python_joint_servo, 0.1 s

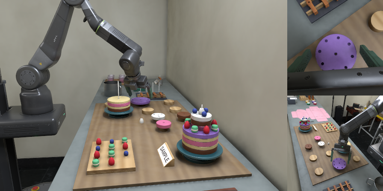R joints 9 39 87 41 47 88, 583 -22 66, 29 44 -85, 83 -55 0, 110. Torso joints 449. Base. Camera 423 -1140 357, 15 96 -25, 99 -16 0
arm.servo_j([0.154, 0.688, 1.515, 0.715, 0.822, 1.534])
arm.gripper.move(0.110)
torso.move(0.449)
base.move(0.000, 0.000, 0.000)

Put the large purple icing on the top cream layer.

arm.servo_j([0.157, 0.719, 1.521, 0.739, 0.795, 1.497])
